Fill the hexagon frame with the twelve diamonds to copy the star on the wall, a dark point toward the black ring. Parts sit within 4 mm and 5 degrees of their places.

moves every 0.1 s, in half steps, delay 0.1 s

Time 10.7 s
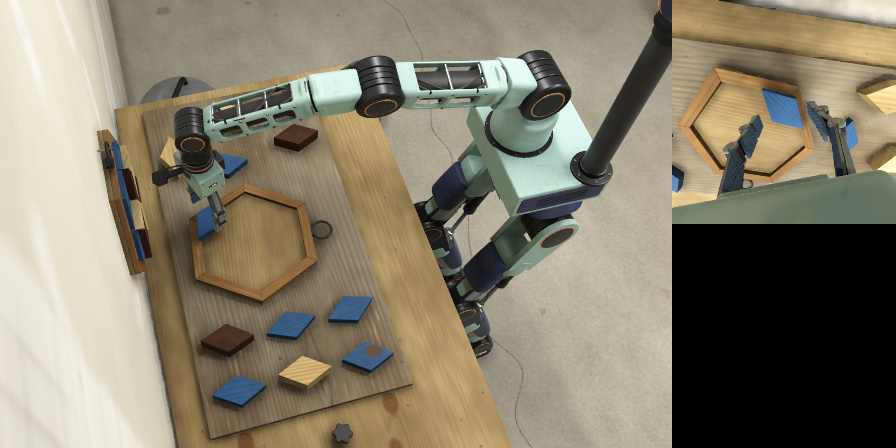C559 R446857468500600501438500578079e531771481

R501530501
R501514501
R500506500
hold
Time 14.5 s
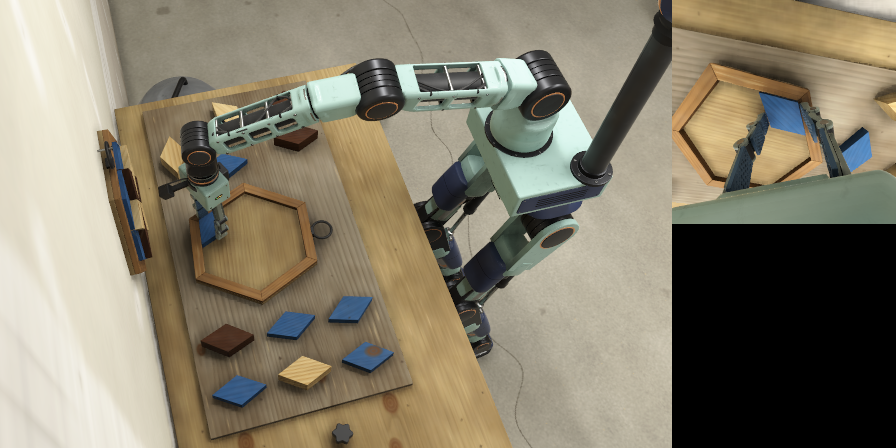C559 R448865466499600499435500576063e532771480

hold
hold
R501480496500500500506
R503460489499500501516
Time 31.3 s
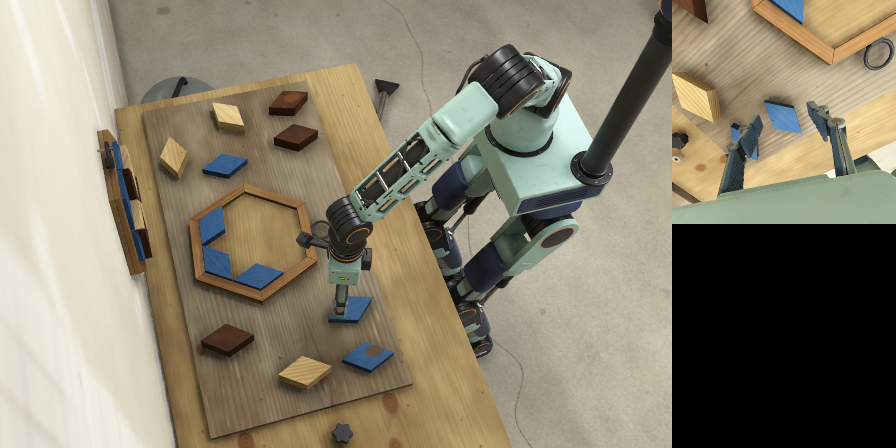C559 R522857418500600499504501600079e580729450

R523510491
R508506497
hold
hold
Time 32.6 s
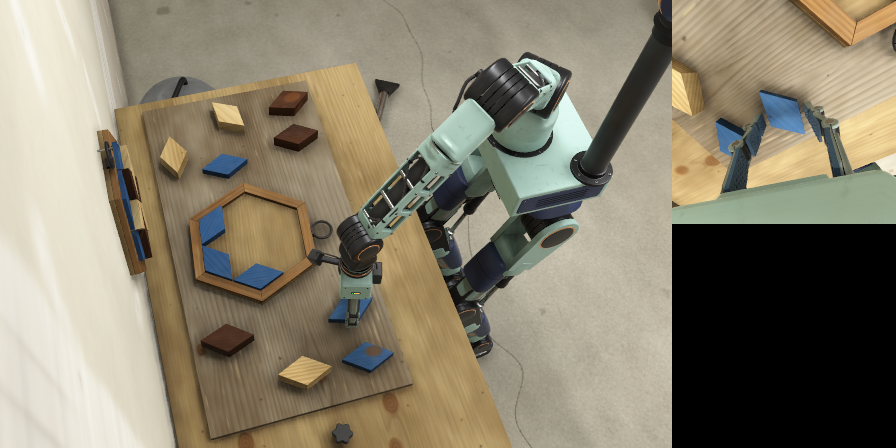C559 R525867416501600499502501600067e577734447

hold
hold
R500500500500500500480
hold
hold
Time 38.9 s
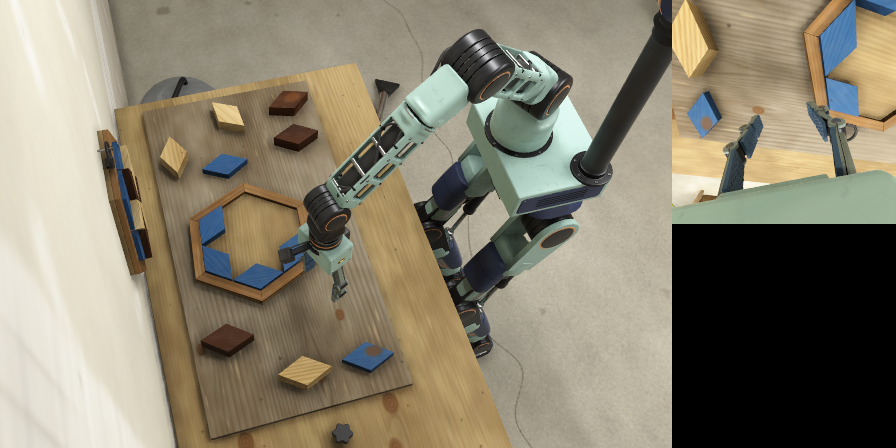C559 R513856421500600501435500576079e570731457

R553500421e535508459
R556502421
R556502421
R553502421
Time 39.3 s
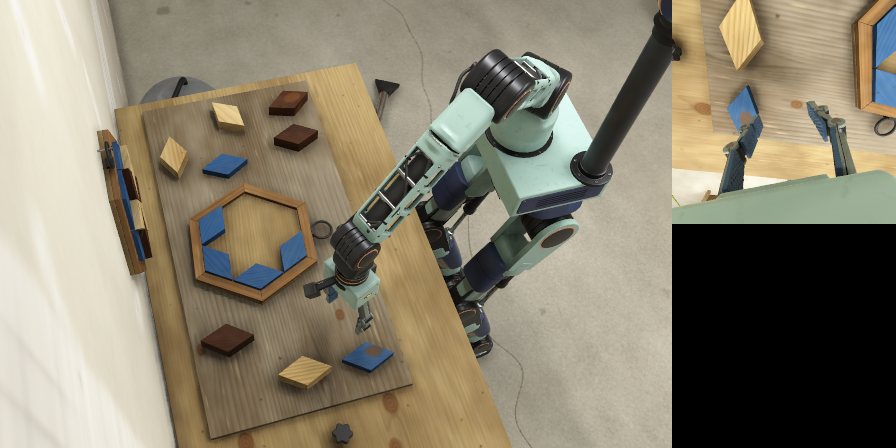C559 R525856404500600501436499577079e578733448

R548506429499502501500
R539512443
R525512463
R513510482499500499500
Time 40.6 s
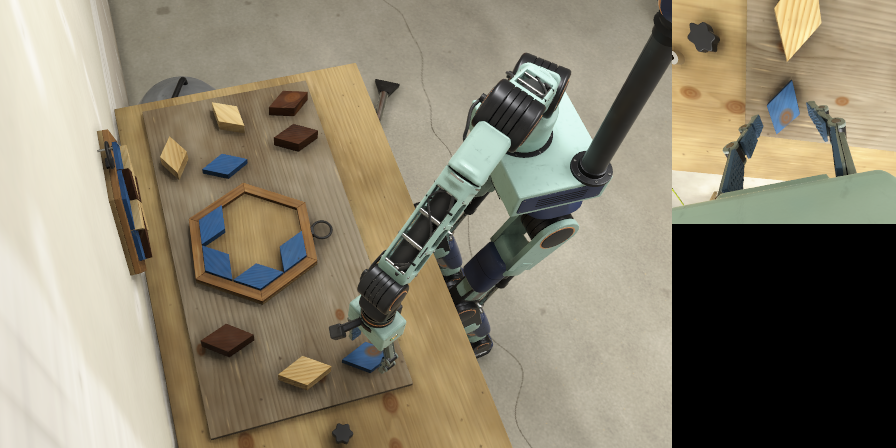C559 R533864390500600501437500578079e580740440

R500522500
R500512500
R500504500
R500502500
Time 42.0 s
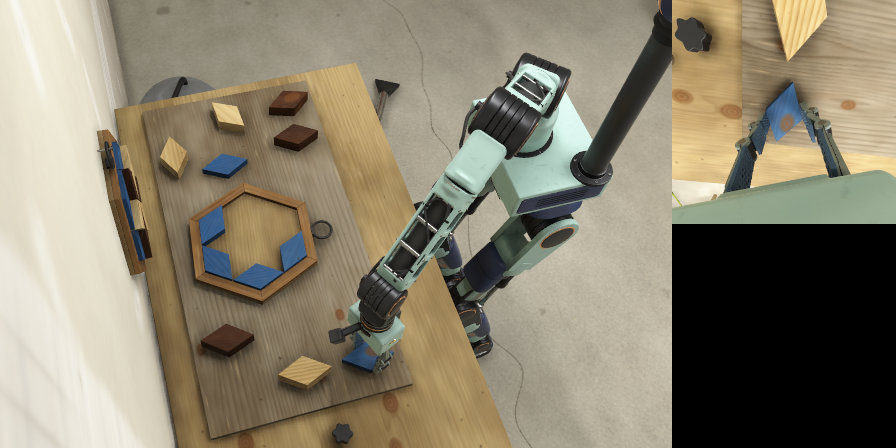C559 R533867390500600500437500578054e580742439

hold
hold
hold
R500482500
R499464504
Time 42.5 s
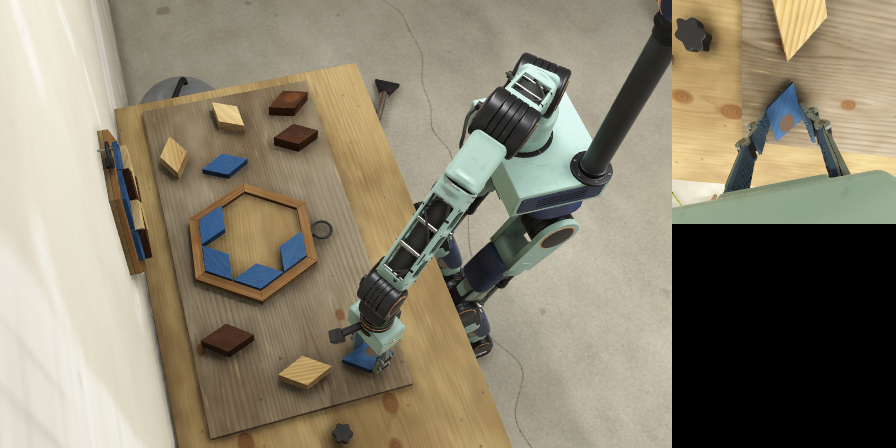C559 R533866390500600500437500578054e580741439

R489448523500508500500
R476448544501516499500
R462458567501524499500
R454476584500530500500
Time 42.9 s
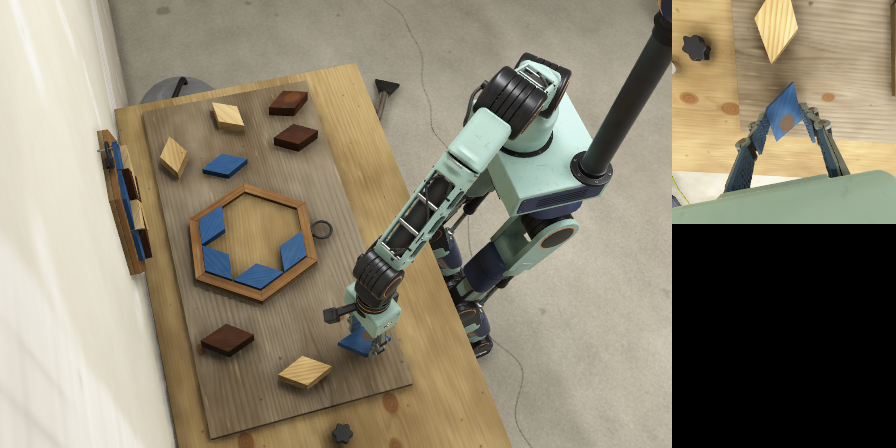C559 R528856399500600500446500584054e580733446

R451490589500532500500
R448496592500532500500e485486527
R448500592501532499500e482490524
R450500591503532500500
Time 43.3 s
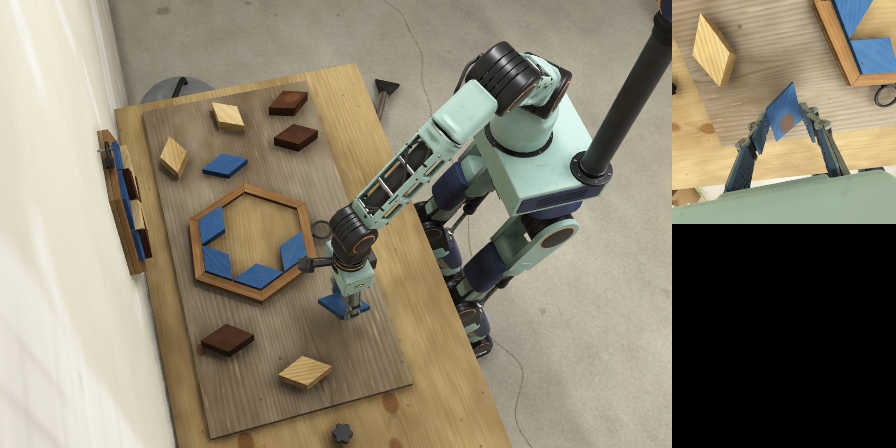C559 R518854419500600500468501595054e576729453

R451500589501530501500
R451500589501532501500
R450500591500532500500
R450500591500532500500
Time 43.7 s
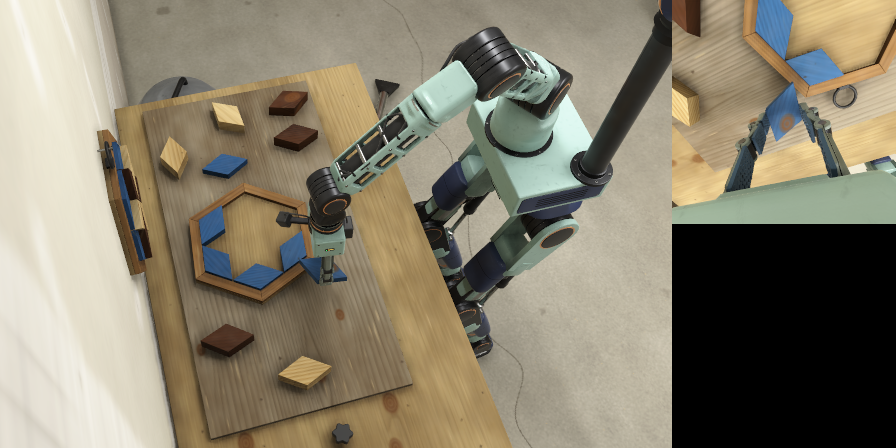C559 R508854436500600500489500599054e573728458

R451500592501532501500
R451500589501532501500
R451502589501530501500
R452504588500530500500
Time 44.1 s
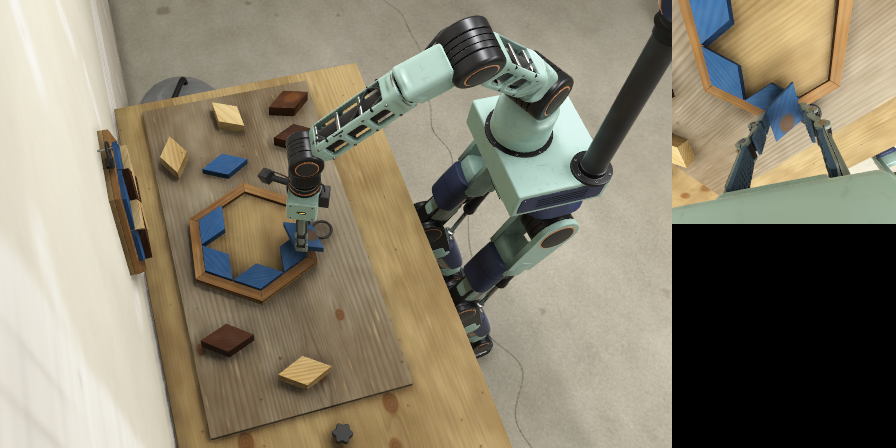C559 R496855458500600500516500599054e564729466

R457510578500528500500
R464514562501522501500
R478516540501514501500
R490516518
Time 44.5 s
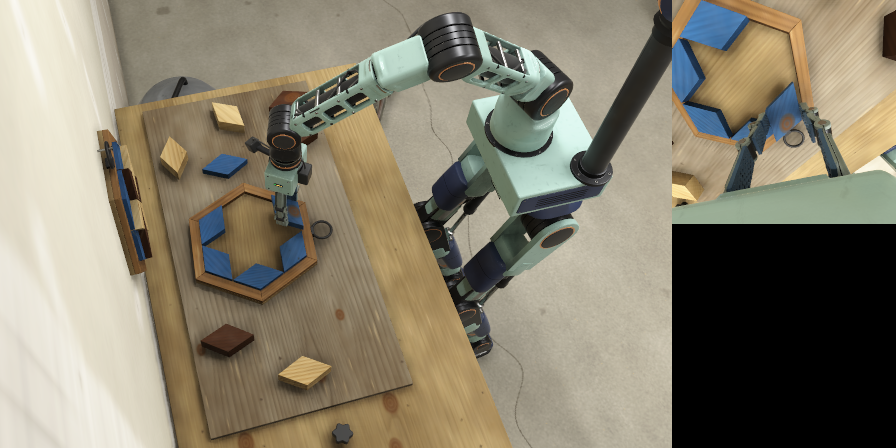C559 R489857472500600500532500595054e557732470

R497510506501502501500
hold
R500498500500500500500
hold
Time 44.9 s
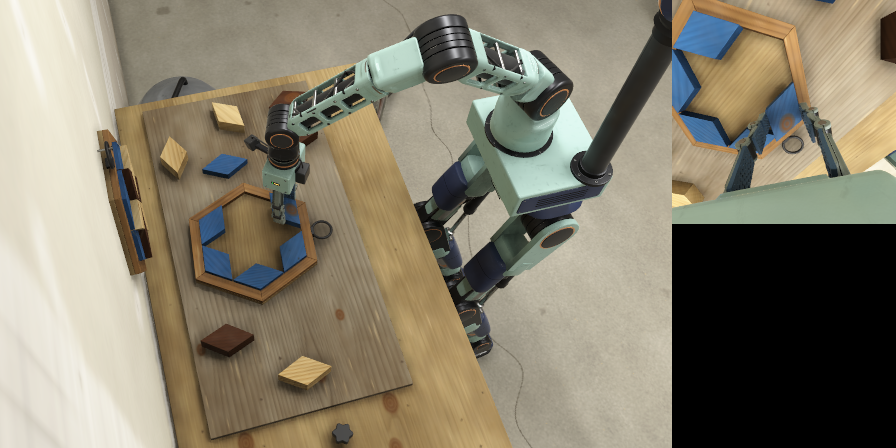C559 R488859473500600501533499594054e557733470

hold
hold
R500504500499500499500
R501506499496500499500
R500510500
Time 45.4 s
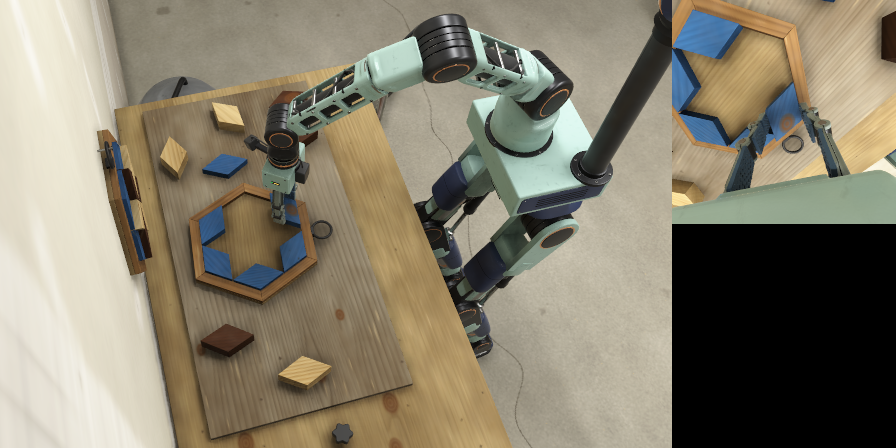C559 R488859473500600499533500594054e556733471

R500512500
R501516499
R501518499
R501516501
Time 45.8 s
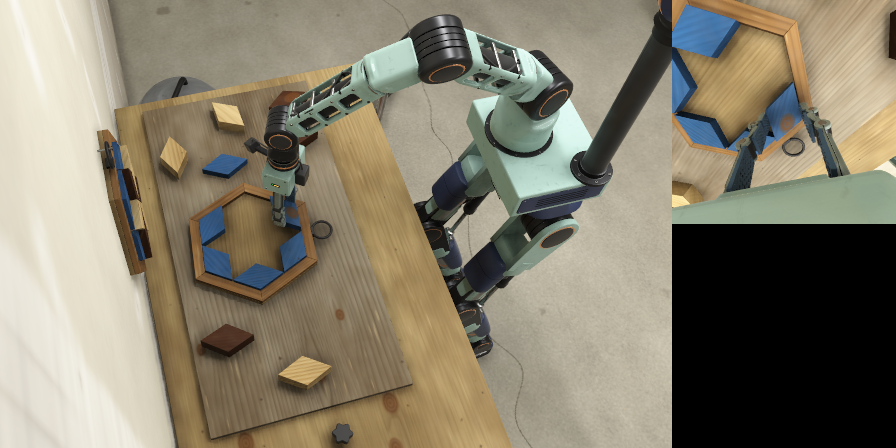C559 R489863473500600499533501594054e555735471

R504514504
R504510504
R501506501500500500510
R501504501501500499509
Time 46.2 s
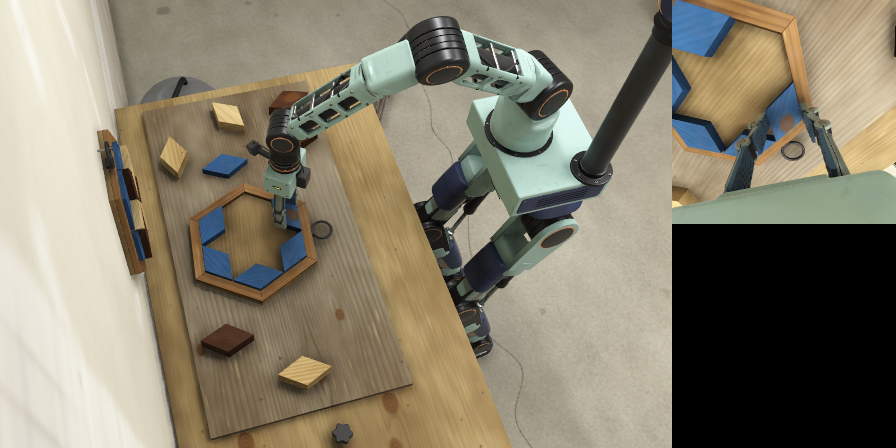C559 R489865473500600499533501594055e554736471

R500502500
hold
hold
hold
R499482501500500500506e510492496
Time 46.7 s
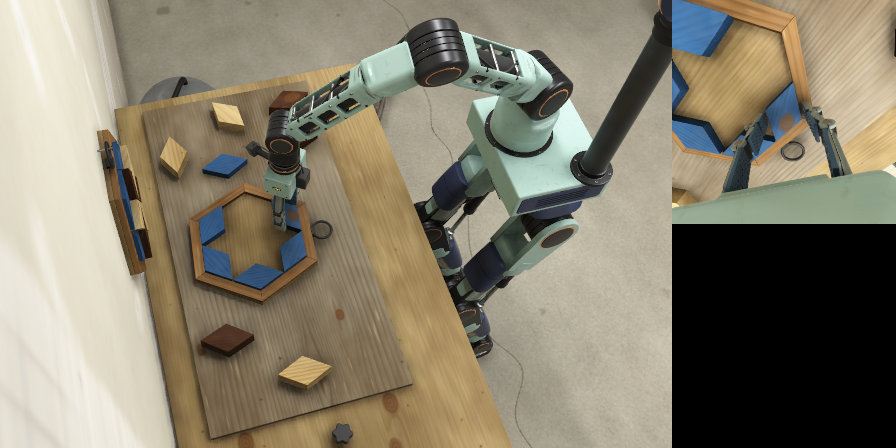C559 R489865473501600499533501594063e554736471

R494464506500500500516
R475458523500498500500
R452466545500496500500
R435478560500494500500
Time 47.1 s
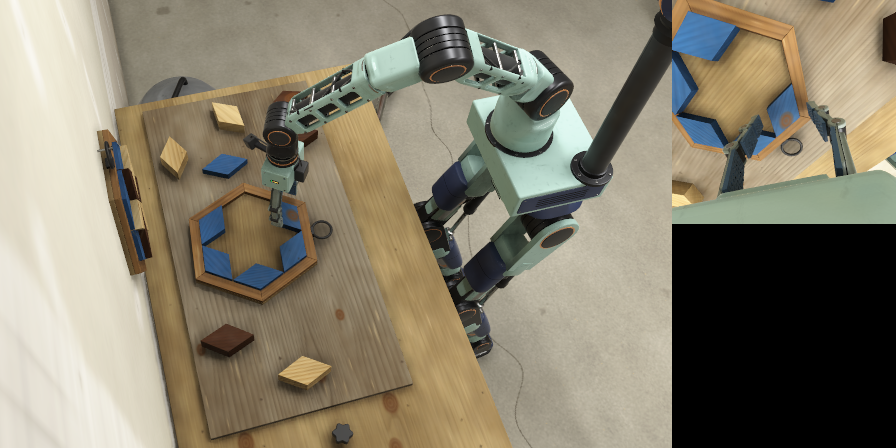C559 R485858477500600499532501595079e554735473

R428490567500494500500
R427498568500494500500
R428502567500494500500
R427502568501494501500
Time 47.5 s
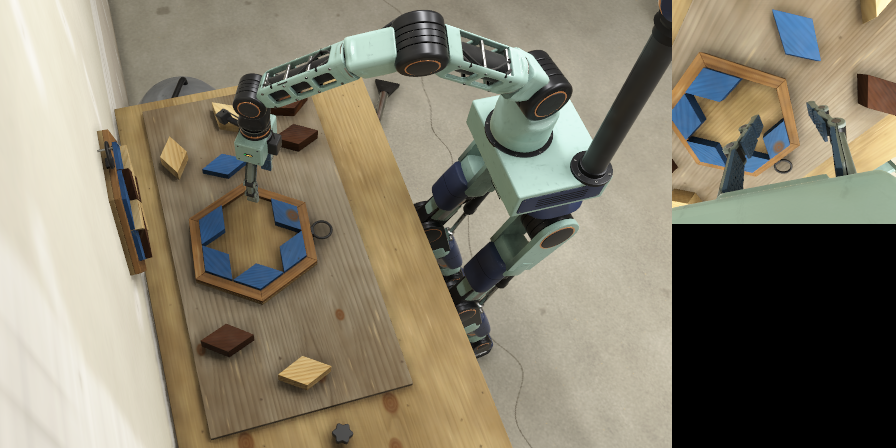C559 R470856491501600499528500596079e543743482

R430504565500494503500
R435508560500494503500
R448510550499494501500
R468512530
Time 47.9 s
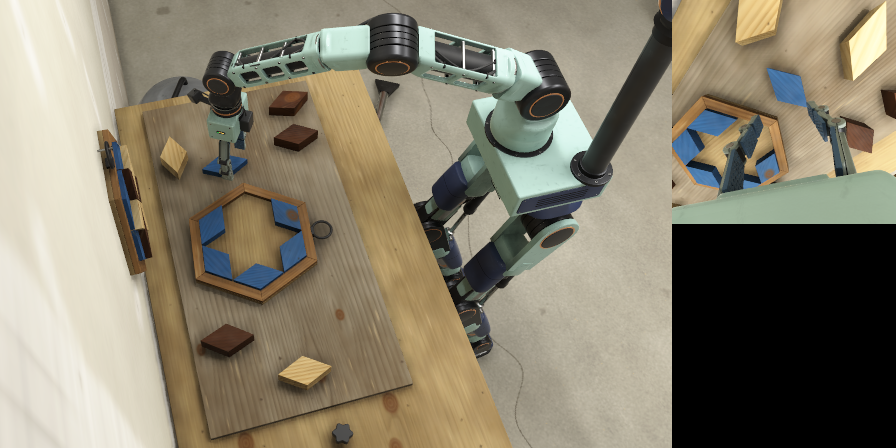C559 R456857505501600500523500597079e535755492

R482512516
hold
R499502501501500501500
hold
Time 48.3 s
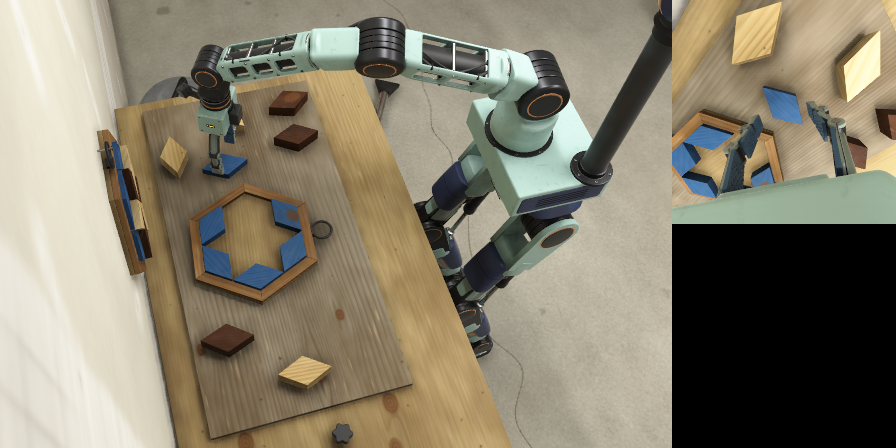C559 R452859508501600499523501597079e533758494

hold
hold
R497514500
R497528500501500501500
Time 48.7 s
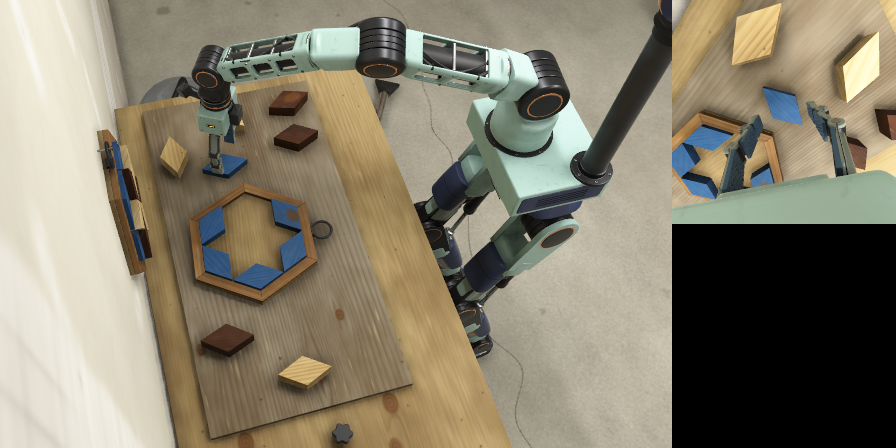C559 R452860508500600500522500597079e533759494

R499536501
R500532500501500501488
R499524501
R500512500
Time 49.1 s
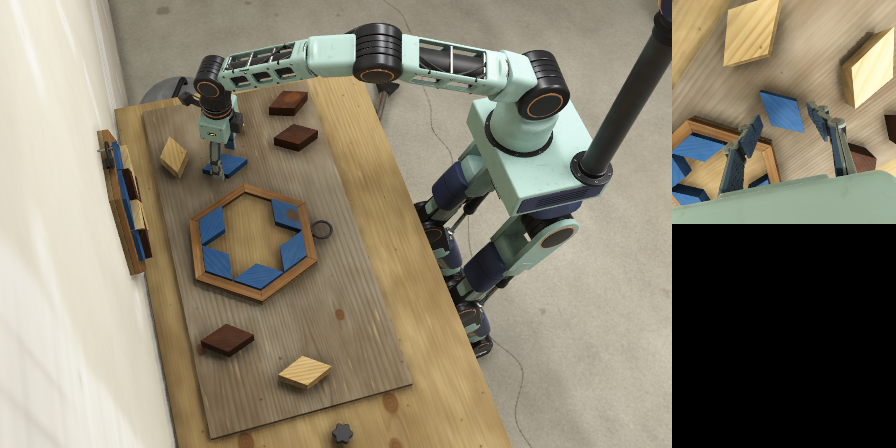C559 R452866509499600501523500597072e532762493

hold
hold
hold
R500502500500500500480
hold
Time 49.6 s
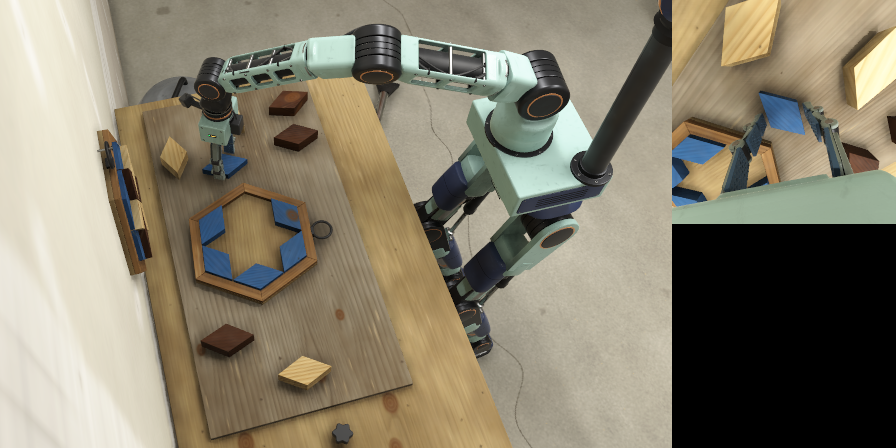C559 R452867509499600501523500597067e532762493

hold
hold
hold
hold
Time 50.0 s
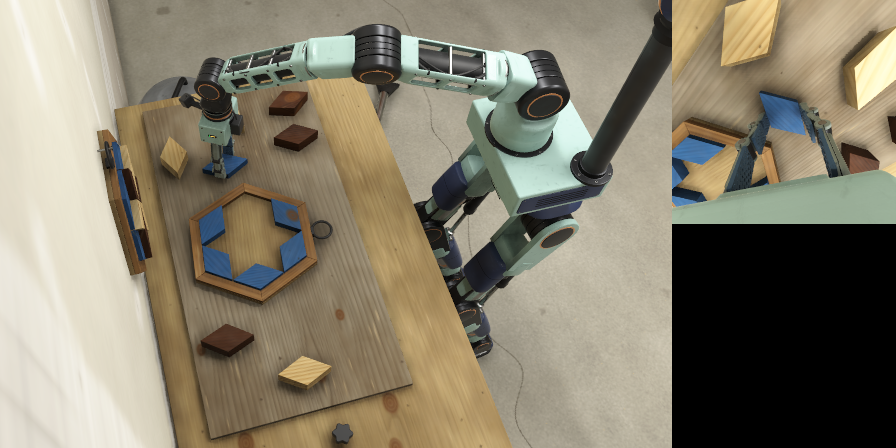C559 R452867509499600501523500597054e532762493

hold
R500500500500500500490
hold
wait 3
R500484500
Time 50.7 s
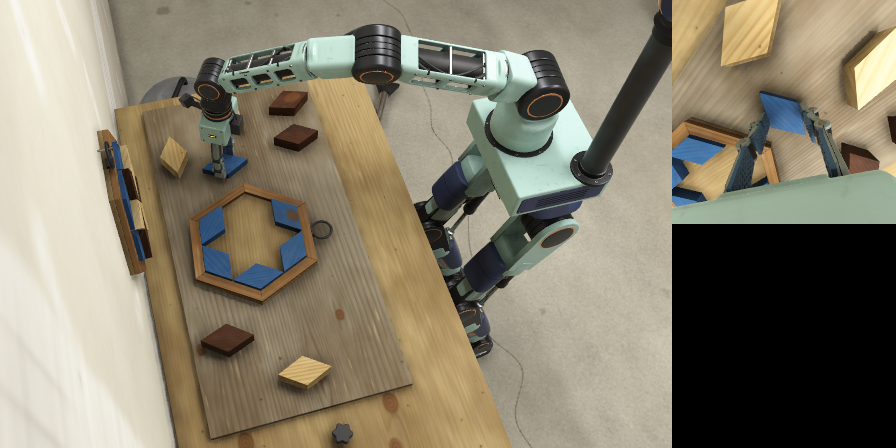C559 R452867509499600501523500597054e532762493

R500468497
R507450484
R518444467499502499500e521460473
R528454446499506499500
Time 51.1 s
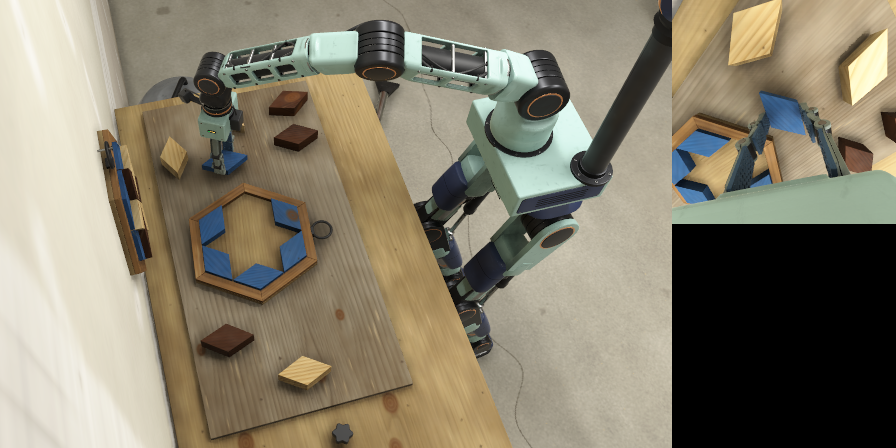C559 R453859506499600500523500597054e535755491

R536472429500510500500
R541490422501510499500
R541500422500508497500
R535510431500508497500
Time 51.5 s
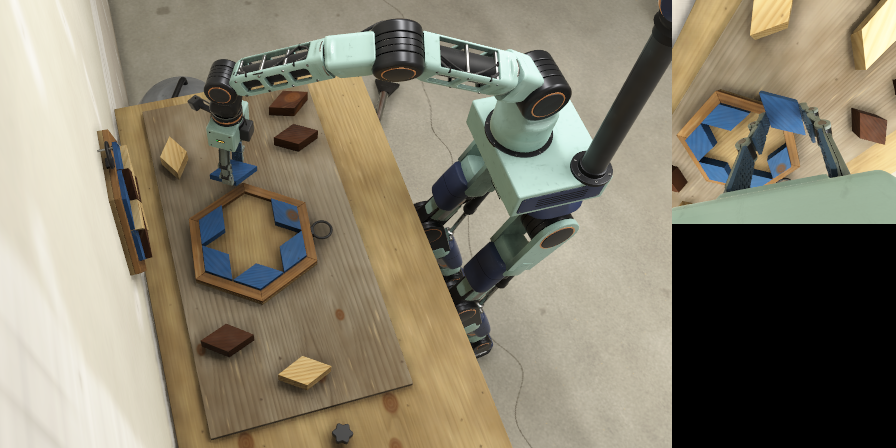C559 R461854491499600500529500596054e541747480

R528516443499506499500
R518518467500504500500
R508514486
R503508494499500499500
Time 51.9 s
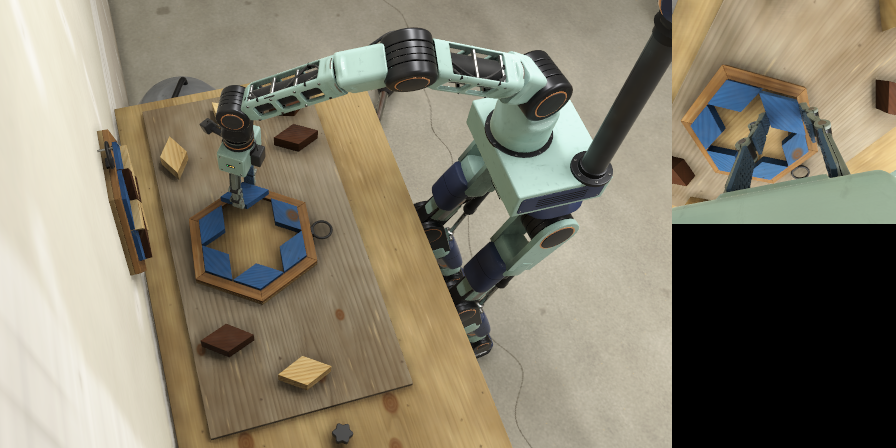C559 R466858481500600500533500594054e544747475

hold
hold
hold
hold
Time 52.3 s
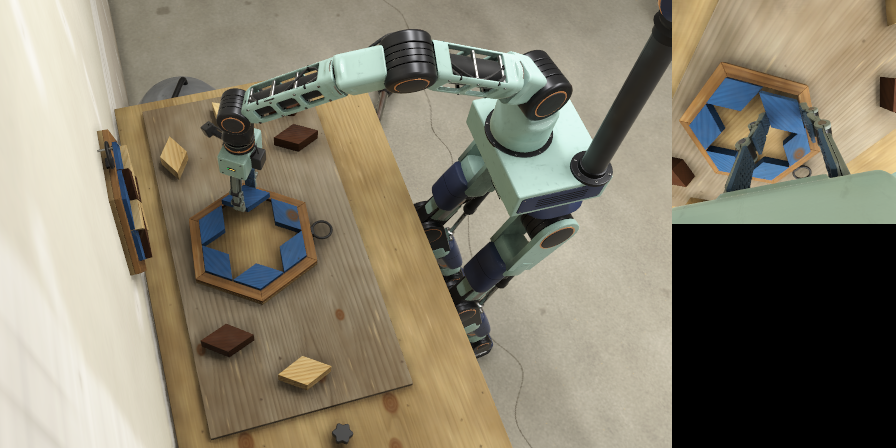C559 R466858480500600500533500594054e543747476

R500504503501500501500
R500508503
R499512501
R500516500
R500518500
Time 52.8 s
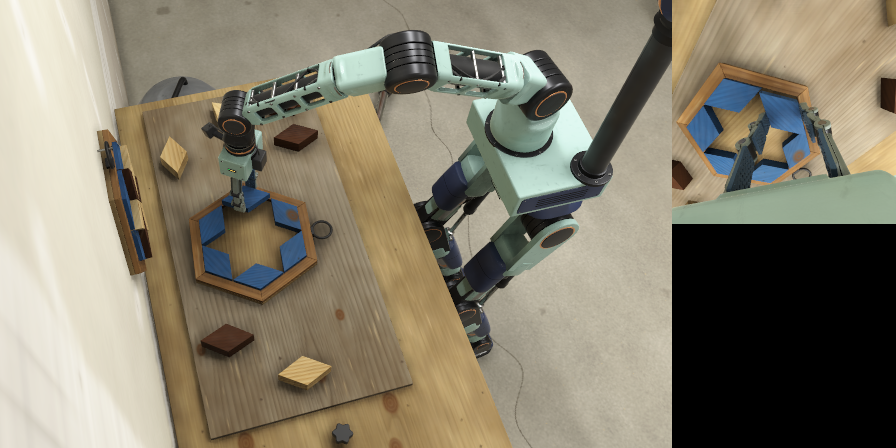C559 R466860481500600500533500594054e543748475

R500518500
R499516504
R499512507
R499508504
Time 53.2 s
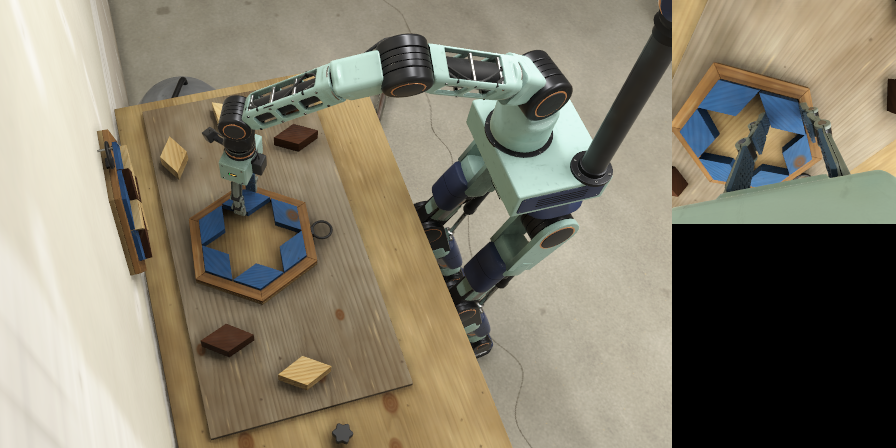C559 R466864481500600500533500594054e542750476

R499506501501502501510
R499506501501502501509
hold
hold
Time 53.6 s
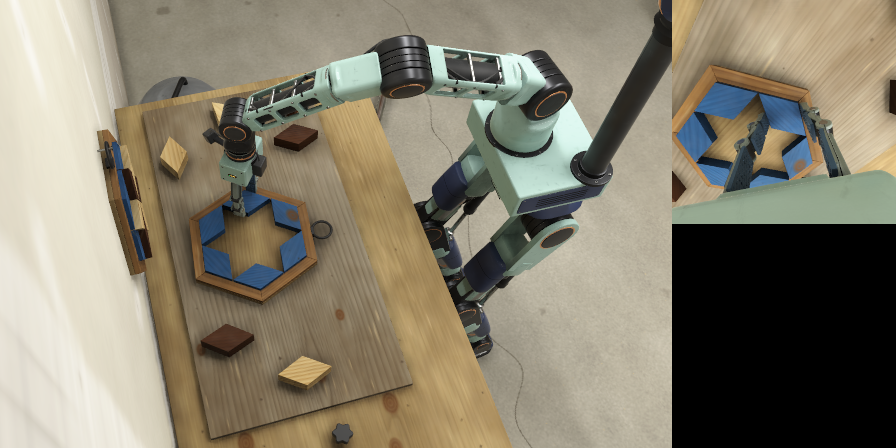C559 R466865482499600501534500594063e541750475

R501498499
hold
hold
hold
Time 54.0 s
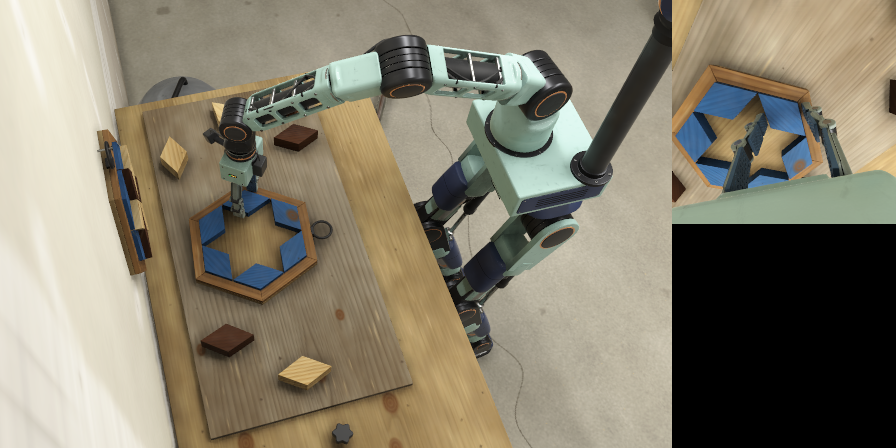C559 R466865482499600501534500594063e542750475

R499482501500500500506
R492464506501502501516
R468456521503508508500
R442464538506516514500
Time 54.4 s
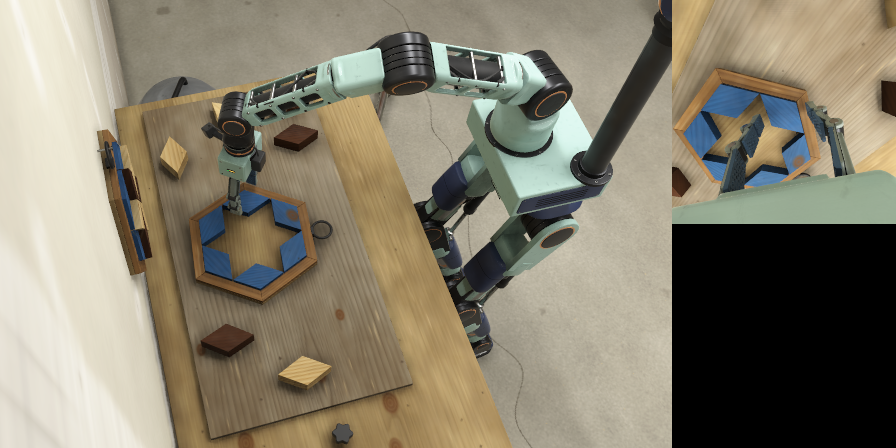C559 R463859484497600502536499593079e543748476

R425478553507522518500
R417490558509524520500
R415496560510524521500
R414500558513524521500
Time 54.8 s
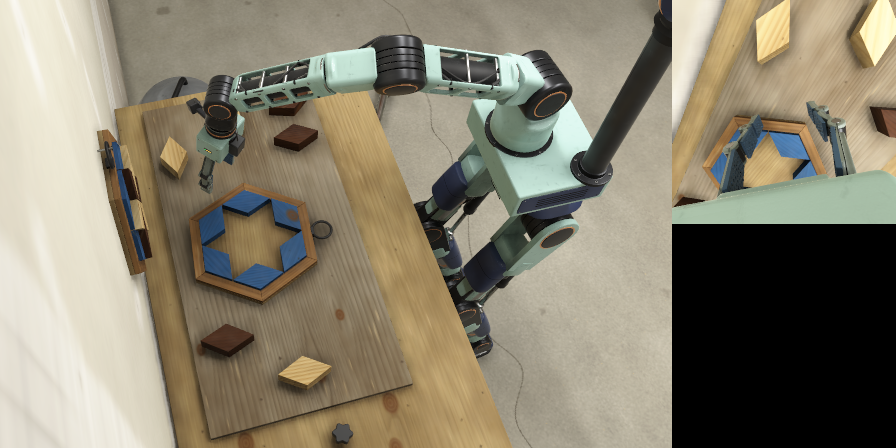C559 R446856496484598510552500586079e538754479

R415502560514524523500
R417502558513524521500
R424504554513522518500
R437508544511518514500
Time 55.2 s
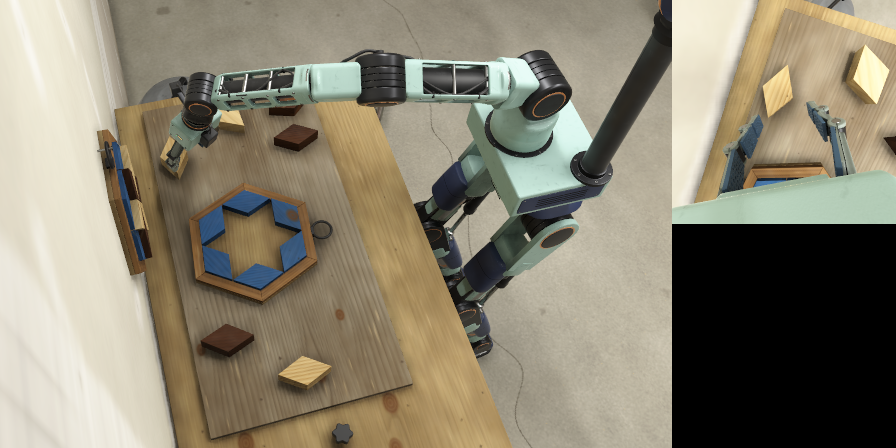C559 R429856508474594523566500575079e532769482

R459510527509512511500
R477508514504506507500
R490504504
hold
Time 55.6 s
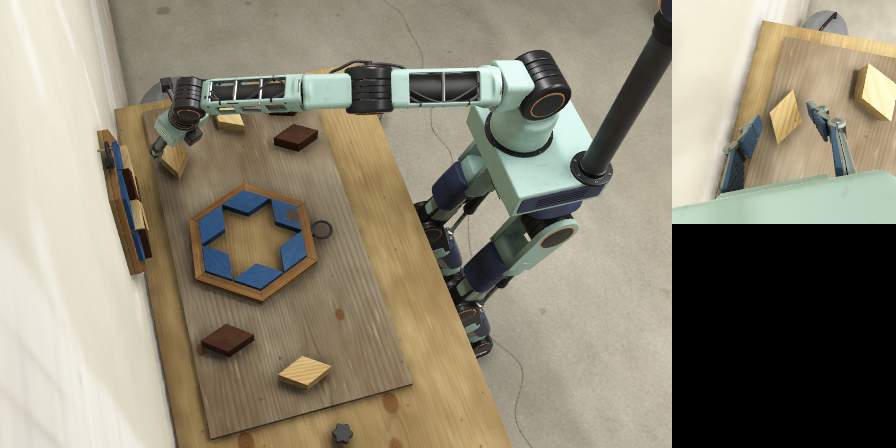C559 R423857512471591529571500571079e529777485

R500502500
hold
hold
hold
R500510497
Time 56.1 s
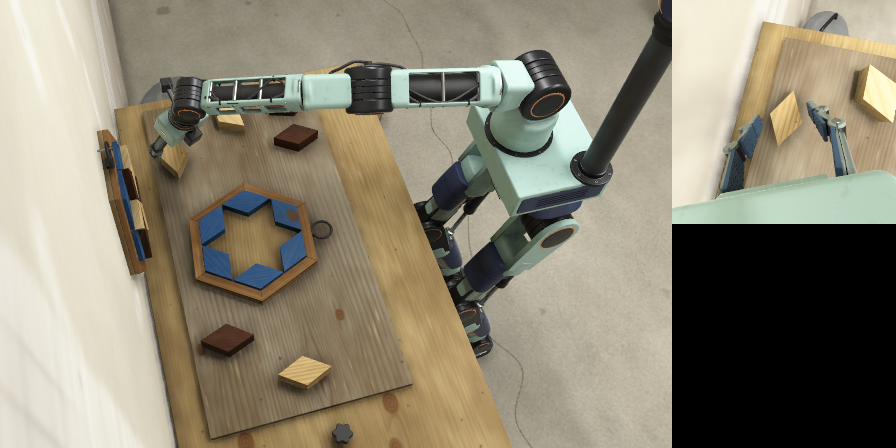C559 R423858512471591528570500571079e529777485

R500522497503498500500
R499530499
R500526500500500500488
R500518500
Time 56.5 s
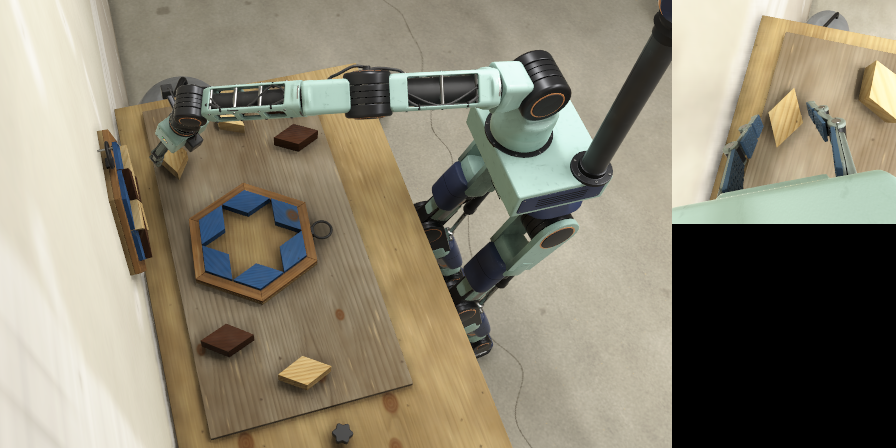C559 R423863512471591529570499571076e529780485

R500510500
hold
hold
R500500500500500500480
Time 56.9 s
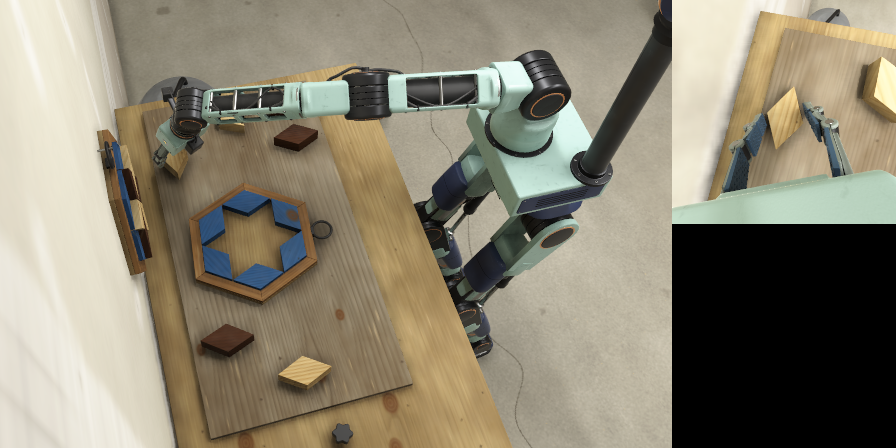C559 R423864512471591529570500571067e529781485

hold
hold
hold
hold
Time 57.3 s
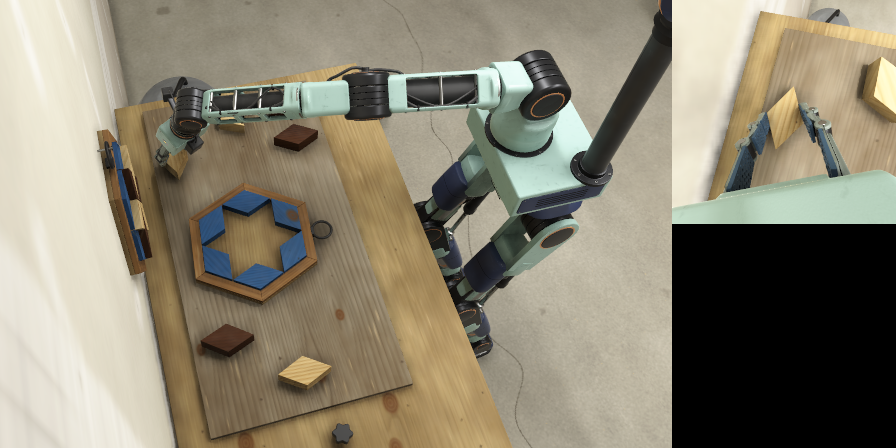C559 R423864512471591529570500571054e529781485

hold
R500482500500500500490
R504464496
R518446479500496500500
R537444460500492500500
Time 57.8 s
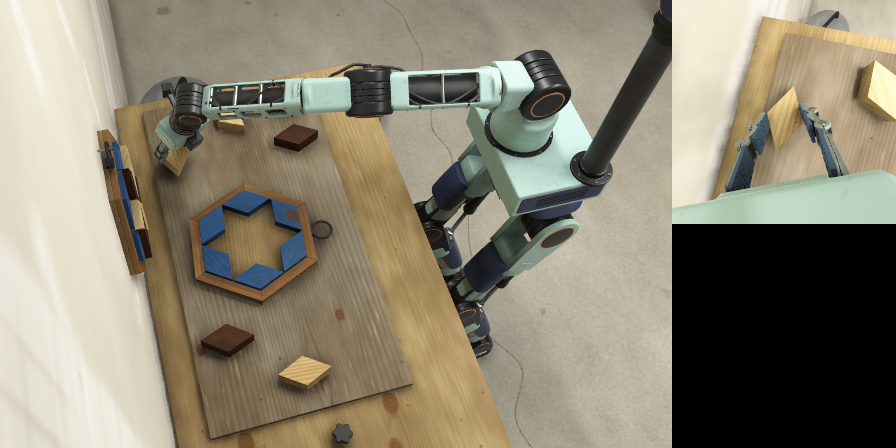C559 R424858510470591528569500572054e530774482

R555456439501488499500e548416429
R568476426501486499500e555424425
R572490422501486499500e558432433
R572498422500486497500e556442446
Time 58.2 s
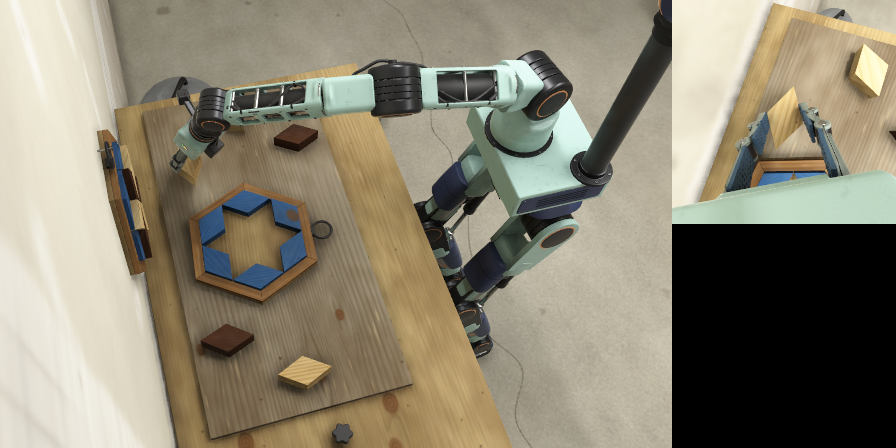C559 R437851495467591526561500579054e542756467

R573500420500484497500e558448450
R572500422500484497500
R572500419500486497500
R570500420501486499500
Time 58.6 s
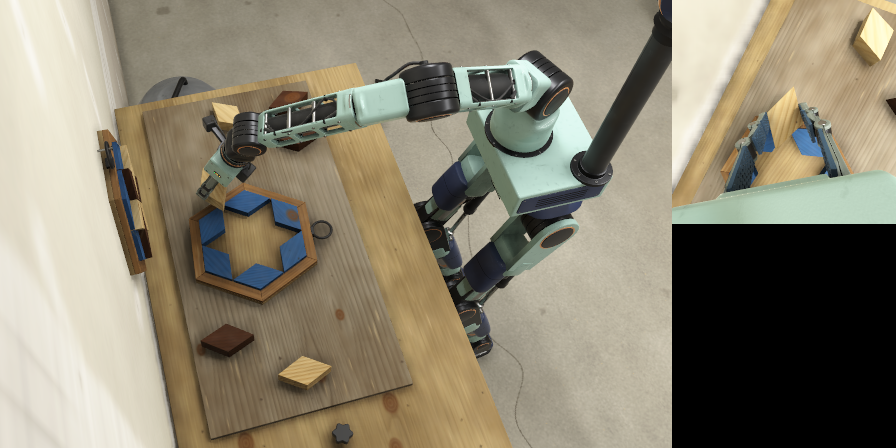C559 R453851478465591521552500586054e555746457

R573502420500484500500
R573500420499484499500
R572502422500486497500
R568504423500486497500
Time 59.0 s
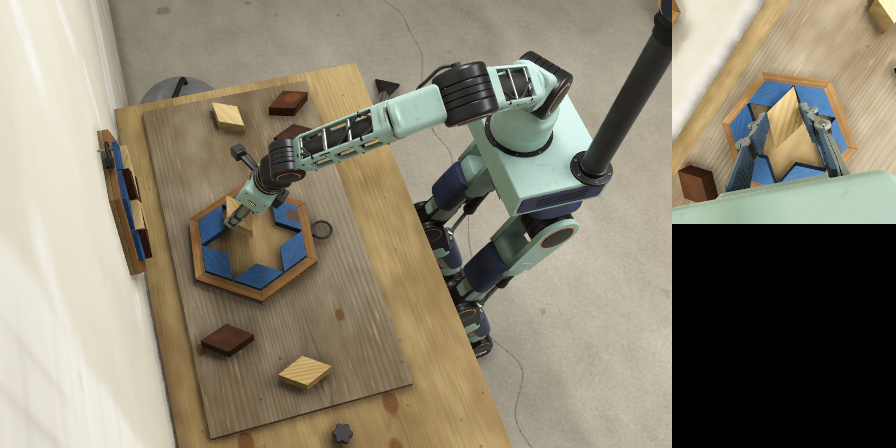C559 R468852460463591517541500591054e567739450

R562510429499486499500
R549514445500488500500
R531518466
R515518484500498497500
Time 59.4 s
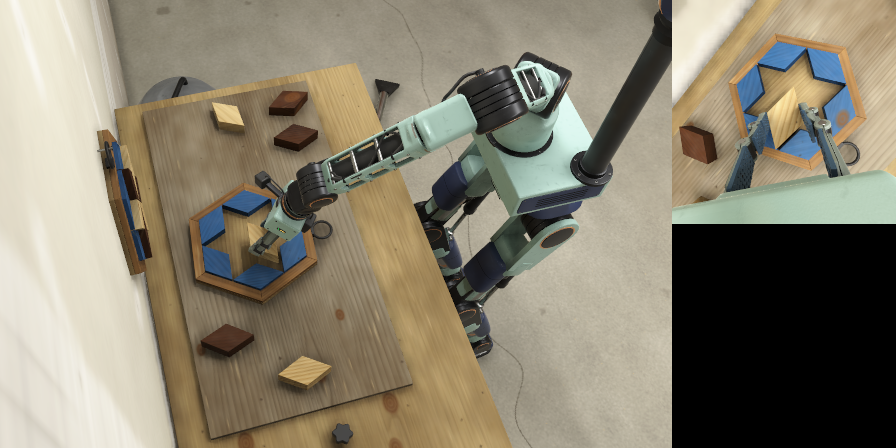C559 R479854448461591514534500594054e575737445

R504510496
hold
hold
hold
R500500500
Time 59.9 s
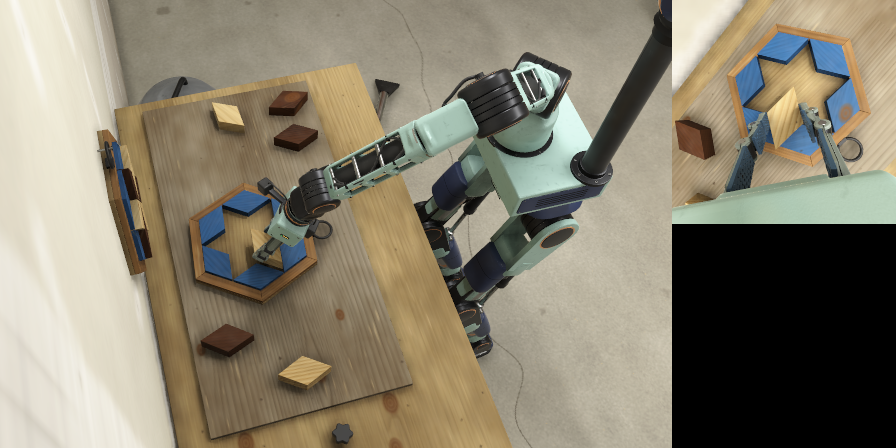C559 R480856447462592514533500594054e575737445

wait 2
R501502499500500503500
R503506500
R503510500
R501514499
R500516500
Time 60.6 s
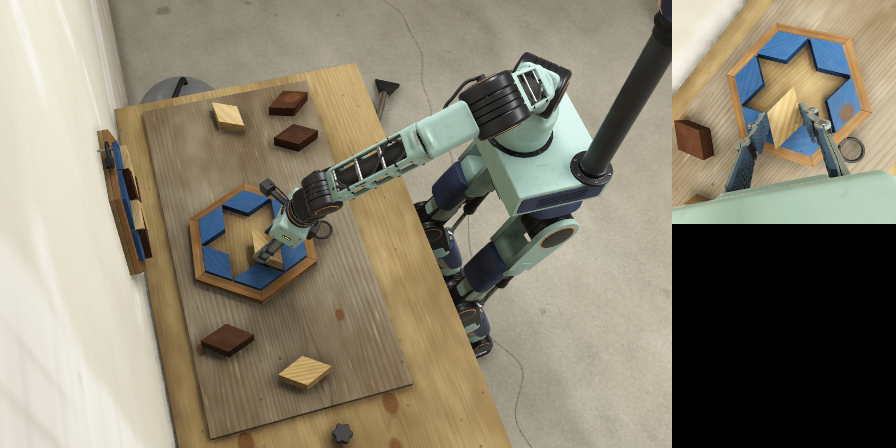C559 R480858447461591514533500594054e575738444

R500518500
R501516499
R503512497
R503508497
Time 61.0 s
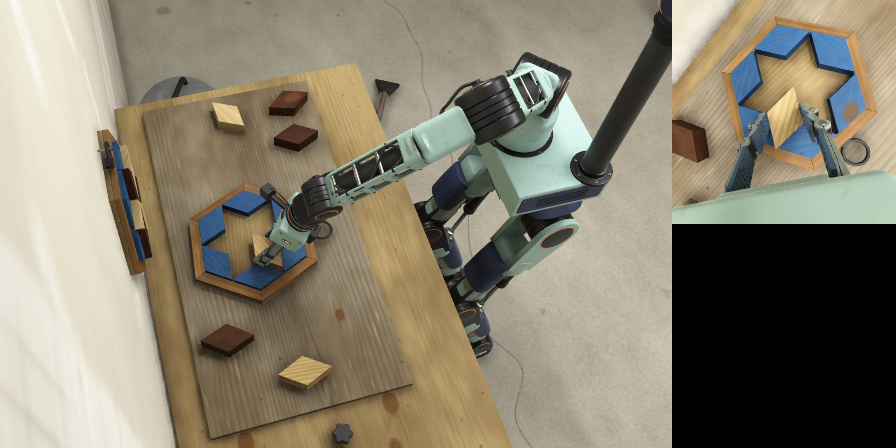C559 R480861447461591514533500594054e574740444

R501506499500500500510
R501504499500500500509
hold
hold
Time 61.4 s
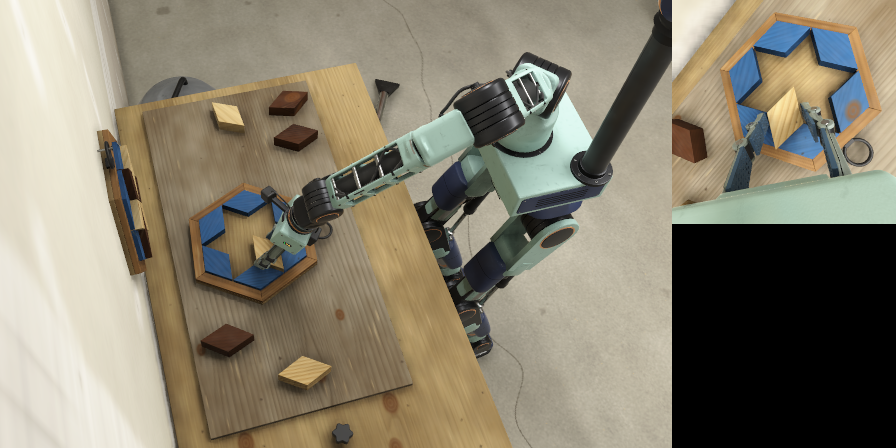C559 R480862446461591514533500594063e574741443

hold
hold
R500482503500500500506
R501464510499500499516
R506458537497498494500
